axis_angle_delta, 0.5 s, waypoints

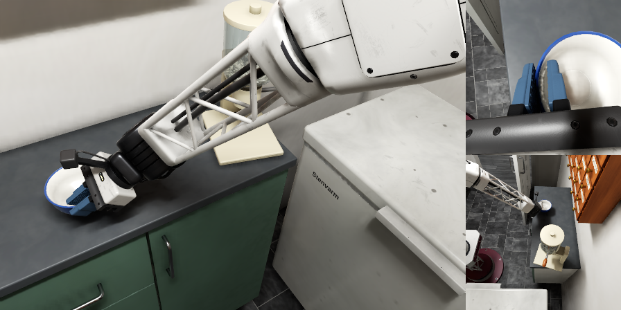R 729 324 77, 19 76 -62, 97 -2 26, 13. Camera 223 340 649, 59 -42 -70, -53 -84 6

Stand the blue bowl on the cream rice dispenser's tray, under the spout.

position: -0.9 -18.5 -0.1; rotation: -0.04 -0.17 -0.98 14.3; gripper: 0.0
